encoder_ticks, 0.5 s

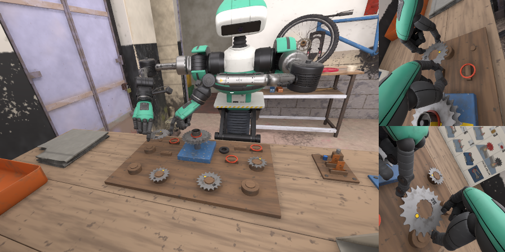R joints 118 84 -113 115 77 -47 7, 517 -329 100, 10 -12 -99, 89 45 3, 21, tips 14 22 124, 14 72 125, 6 44 74, -10 40 66, -22 38 60. L joints 93 8 -86 89 71 -59 21, 460 -186 98, -1 1 -100, -46 89 1, 0, tips 33 -78 94, 28 -109 122, 6 -40 64, -10 -38 59, -22 -37 54. Torso joints 215. Base. Camera 1054 43 421, -85 -31 -43, -29 95 -10
3391,2999,761,3356,2921,1510,2127,21,14,22,124,14,72,125,6,44,74,-10,40,66,-22,38,60,3103,2136,1070,3064,2859,1378,2292,0,33,-78,94,28,-109,122,6,-40,64,-10,-38,59,-22,-37,54,215,0,0,2048

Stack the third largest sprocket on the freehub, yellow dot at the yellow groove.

3471,2875,743,3460,2829,1411,2432,17,17,24,124,16,69,125,6,44,75,-10,40,66,-21,38,60,3122,2338,1126,3214,2978,1335,2163,0,33,-78,94,29,-118,118,6,-40,64,-10,-37,59,-22,-37,54,215,0,0,2048
